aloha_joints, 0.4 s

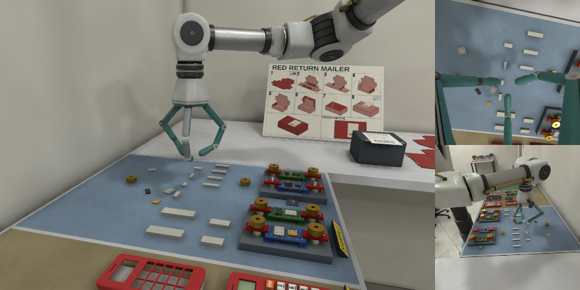R joints 42 52 -47 90 -117 92 48, 506 -296 46, -1 1 -100, -93 36 1, 34, tips 0 -24 167, 20 12 167, -20 12 167. Torso joints 493. Base. Camera 308 315 298, 21 -93 -30, -97 -22 2
[0.734, 0.902, -0.828, 1.573, -2.044, 1.603, 0.840, 0.20, 0.000, -0.024, 0.167, 0.020, 0.012, 0.167, -0.020, 0.012, 0.167, 0.493, 0.000, 0.000, 0.000]

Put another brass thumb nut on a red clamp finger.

[0.942, 0.689, -0.933, 1.197, -2.081, 1.570, 0.102, 0.20, 0.000, -0.023, 0.166, 0.020, 0.012, 0.167, -0.020, 0.012, 0.168, 0.493, 0.000, 0.000, 0.000]
